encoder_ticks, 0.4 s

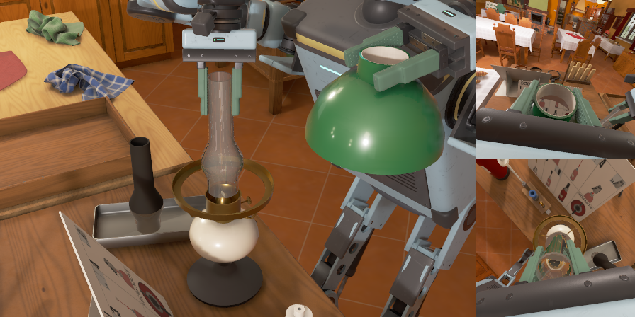R joints 134 23 -72 101 -77 96 -146, 452 -31 386, 20 23 -95, 74 -67 0, 38. L joints 144 70 -65 131 -102 69 -129, 446 241 546, 90 -33 -26, -35 -94 0, 57. Torso joints 423. Base. Camera 960 622 825, -54 -64 -54, -77 64 0
3571,2315,1226,3197,1171,3137,390,38,3684,2847,1308,3538,893,2838,575,57,423,0,0,2048

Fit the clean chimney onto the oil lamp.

3550,2327,1218,3227,1154,3122,399,33,3685,2846,1308,3537,893,2838,575,52,423,0,0,2048
